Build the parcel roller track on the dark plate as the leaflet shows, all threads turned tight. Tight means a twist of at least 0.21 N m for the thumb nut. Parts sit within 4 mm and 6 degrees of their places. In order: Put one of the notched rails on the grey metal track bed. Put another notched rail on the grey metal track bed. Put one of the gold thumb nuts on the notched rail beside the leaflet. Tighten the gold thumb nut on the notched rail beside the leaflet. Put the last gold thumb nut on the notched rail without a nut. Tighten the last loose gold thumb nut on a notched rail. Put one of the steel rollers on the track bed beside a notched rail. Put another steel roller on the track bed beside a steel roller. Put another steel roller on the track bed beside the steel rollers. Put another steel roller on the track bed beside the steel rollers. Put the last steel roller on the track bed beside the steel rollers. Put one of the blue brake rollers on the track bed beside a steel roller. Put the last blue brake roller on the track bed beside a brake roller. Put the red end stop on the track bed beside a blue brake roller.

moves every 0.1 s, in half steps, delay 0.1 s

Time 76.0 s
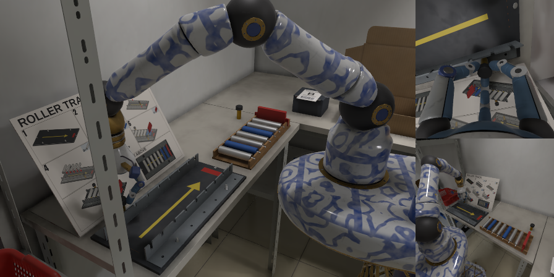C527 R448623414500600496401500489021t500482645i517508646m484510645e520523413

R500498500499596494500
R500498500500580497500i470487480m525483482
R500498500501562498500
R500498500500552497500t500519490i473489484m523484485
R500498500498550499500t500515493i478492488m518487489
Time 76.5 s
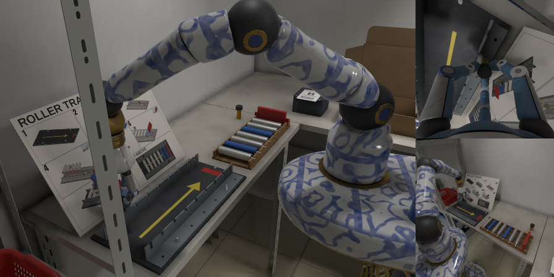C527 R448623414500600496423502564021t500481646i516508646m484509645e520525406

R500498500498550499500
R501498498500550497500
R501498498500548497500i478492488
R501498498501550498500
R501498498501550498500t500517491i476490486m521486487
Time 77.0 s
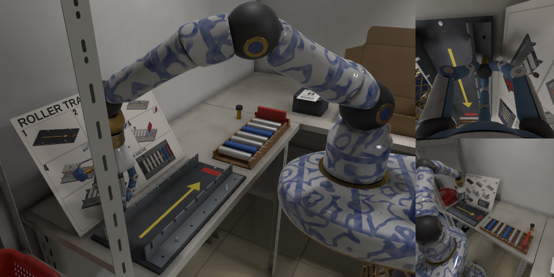C527 R448623414500600496461504592021t500481646i516509646m483509646e520526403

R500498500498550499500t500520489i473489483m524484484
R501498498498550499500t500522488i471487481m526483482
R501498498500552497500
R501498498500550497500t500519490i474489484m524484484e501510483
R501498498498550499500t500521488i471487481m526483481
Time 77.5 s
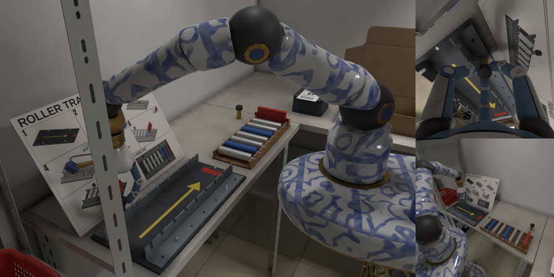C527 R448623414500600496508504600021t500482646i516509646m483509646e520528400

R501498498498550499500
R501498498500550497500
R501498498500550497500
R501498498500550497500
R501498498501550498500
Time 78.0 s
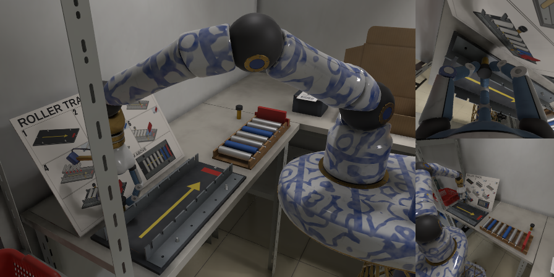C527 R448623414500600496553503585021t500482646i516509646m484510646e520530397

R501498498500546500500i469490481m524480482
R501498498498530499500
R500500500500486500500i466494481m520476483
hold
R500500500500492500500i466494481m520475482
